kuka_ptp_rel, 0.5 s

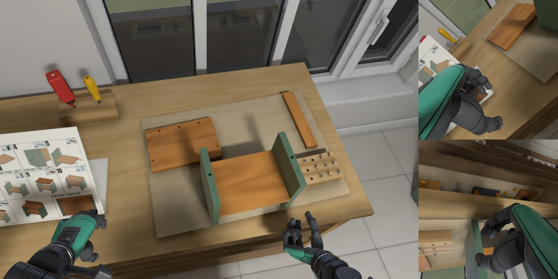R joints 96 72 -114 143 24 -62 -59, 443 -206 97, 94 -24 -22, -8 49 -87, 33, tips 15 18 124, 23 65 125, 6 67 126, -10 40 66, -22 39 60. L joints 58 79 -43 117 76 -68 22, 486 306 185, 0 0 -100, -97 24 0, 52, tips 15 -13 125, 20 -80 126, 4 -80 125, -13 -80 121, -27 -83 110. Torso joints 278. Base. Camera 304 85 880, 49 -11 -87, -21 -98 1

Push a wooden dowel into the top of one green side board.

R: PTP_REL {A1 1.07, A2 11.59, A3 3.73, A4 -0.96, A5 12.78, A6 6.29, A7 4.14}
R: GRIP(19.9)
R: SET_thumb({thumb_x 0.1, thumb_y 5.6, thumb_z 0.1})
R: SET_index({index_x 0.1, index_y -2.4, index_z 0.1})
R: SET_middle({middle_x 0.0, middle_y -3.5, middle_z 0.1})
R: SET_ring({ring_x 0.0, ring_y 1.2, ring_z 0.3})
R: SET_little({little_x 0.3, little_y 0.3, little_z -0.9})
